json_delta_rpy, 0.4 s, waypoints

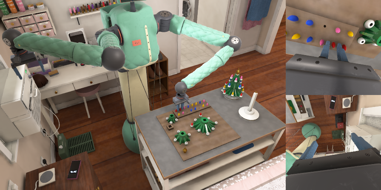R 290 -752 1393, 0 0 -100, 0 -100 0, 110. L 510 104 837, 0 0 -100, -10 -100 0, 24. Base. Camera 1425 -605 1977, -70 31 -65, 47 88 -9

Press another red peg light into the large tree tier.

{"right": {"position": {"x": 0.3, "y": 0.1, "z": -0.1}, "rotation": {"roll": -0.1, "pitch": 0.0, "yaw": 0.0}}, "left": {"position": {"x": 0.7, "y": 0.2, "z": 1.6}, "grip": 0.00}}
